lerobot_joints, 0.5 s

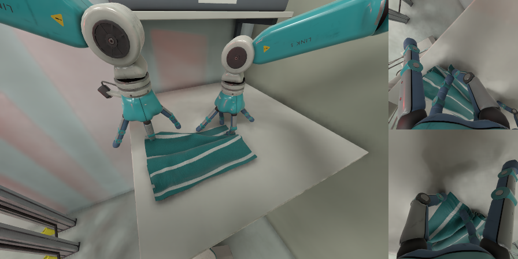R joints 70 33 -87 79 -101 69 55, 474 -145 13, -1 -1 -100, -99 -13 1, 39, tips 0 -25 123, 96 0 109, 0 27 124, -92 0 112. L joints 80 31 -95 98 -103 67 106, 413 79 60, 6 1 -100, 94 34 6, 0, tips 0 6 125, 83 0 119, 0 -7 124, -75 0 122. Torso joints 497. Base. Head -6 42. Camera 158 -8 297, 74 -8 -67, -10 -99 0
{"right_j1.pos": 69.5, "right_j2.pos": 33.1, "right_j3.pos": -87.0, "right_j4.pos": 79.4, "right_j5.pos": -101.1, "right_j6.pos": 69.1, "right_j7.pos": 54.9, "right_grip.pos": 31, "right_thumb_x.pos": 0.0, "right_thumb_y.pos": -25.1, "right_thumb_z.pos": 123.0, "right_index_x.pos": 96.0, "right_index_y.pos": 0.0, "right_index_z.pos": 108.8, "right_middle_x.pos": 0.0, "right_middle_y.pos": 27.3, "right_middle_z.pos": 123.8, "right_ring_x.pos": -92.3, "right_ring_y.pos": 0.0, "right_ring_z.pos": 112.0, "left_j1.pos": 80.4, "left_j2.pos": 30.8, "left_j3.pos": -94.7, "left_j4.pos": 97.5, "left_j5.pos": -103.0, "left_j6.pos": 67.4, "left_j7.pos": 105.8, "left_grip.pos": 0, "left_thumb_x.pos": 0.0, "left_thumb_y.pos": 5.8, "left_thumb_z.pos": 124.9, "left_index_x.pos": 83.4, "left_index_y.pos": 0.0, "left_index_z.pos": 118.6, "left_middle_x.pos": 0.0, "left_middle_y.pos": -6.6, "left_middle_z.pos": 124.5, "left_ring_x.pos": -75.2, "left_ring_y.pos": 0.0, "left_ring_z.pos": 122.2, "t1.pos": 496.5, "forward.pos": 0.0, "left.pos": 0.0, "turn_left.pos": 0.0, "pan.pos": -6.0, "tilt.pos": 42.1}

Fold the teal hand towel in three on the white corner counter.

{"right_j1.pos": 68.8, "right_j2.pos": 33.0, "right_j3.pos": -87.6, "right_j4.pos": 79.4, "right_j5.pos": -102.5, "right_j6.pos": 67.8, "right_j7.pos": 55.5, "right_grip.pos": 24, "right_thumb_x.pos": 0.0, "right_thumb_y.pos": -17.1, "right_thumb_z.pos": 123.0, "right_index_x.pos": 96.4, "right_index_y.pos": 0.0, "right_index_z.pos": 108.7, "right_middle_x.pos": 0.0, "right_middle_y.pos": 26.8, "right_middle_z.pos": 123.9, "right_ring_x.pos": -96.2, "right_ring_y.pos": 0.0, "right_ring_z.pos": 108.0, "left_j1.pos": 80.4, "left_j2.pos": 30.8, "left_j3.pos": -94.6, "left_j4.pos": 97.3, "left_j5.pos": -102.9, "left_j6.pos": 67.5, "left_j7.pos": 105.7, "left_grip.pos": 0, "left_thumb_x.pos": 0.0, "left_thumb_y.pos": -25.1, "left_thumb_z.pos": 100.0, "left_index_x.pos": 84.4, "left_index_y.pos": 0.0, "left_index_z.pos": 118.2, "left_middle_x.pos": 0.0, "left_middle_y.pos": 32.7, "left_middle_z.pos": 86.9, "left_ring_x.pos": -75.1, "left_ring_y.pos": 0.0, "left_ring_z.pos": 122.3, "t1.pos": 496.1, "forward.pos": 0.1, "left.pos": 0.0, "turn_left.pos": 0.0, "pan.pos": -6.0, "tilt.pos": 42.0}
